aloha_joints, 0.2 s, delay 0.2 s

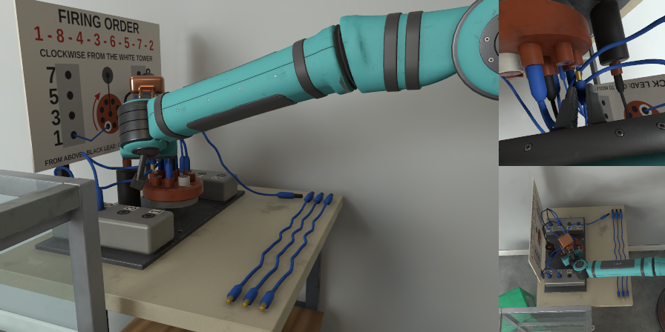R joints 24 22 86 -72 50 93, 840 -516 954, 20 -88 -42, 97 22 0, 13. Camera 571 387 1142, 5 -97 -22, -100 -5 0
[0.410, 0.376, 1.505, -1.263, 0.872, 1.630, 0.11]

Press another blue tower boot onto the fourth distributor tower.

[0.411, 0.382, 1.517, -1.276, 0.867, 1.650, 0.00]
